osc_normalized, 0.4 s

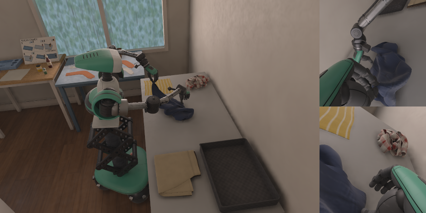R 602 154 50, 1 1 -100, 44 90 1, 45, tips 15 17 124, 21 77 125, 4 77 125, -12 77 122, -28 79 109. L 364 216 236, 0 1 -100, -82 57 1, 0, tips 16 -47 121, 22 -58 126, 5 -50 122, -12 -50 122, -28 -52 109. Base. Camera 289 -1300 1173, 6 78 -62, 99 -12 -6

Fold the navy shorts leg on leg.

[-0.006, 0.004, -0.019, 0.000, 0.000, 0.000, 0.06, 0.000, 0.000, 0.000, 0.000, 0.000, 0.000, 0.000, 0.000, 0.000, 0.000, 0.000, 0.000, 0.000, 0.000, 0.000, 0.000, 0.000, 0.000, 0.000, 0.000, 0.000, 1.00, 0.000, 0.000, 0.000, 0.000, 0.000, 0.000, 0.000, 0.000, 0.000, 0.000, 0.000, 0.000, 0.000, 0.000, 0.000, 0.000, 0.000, 0.000]
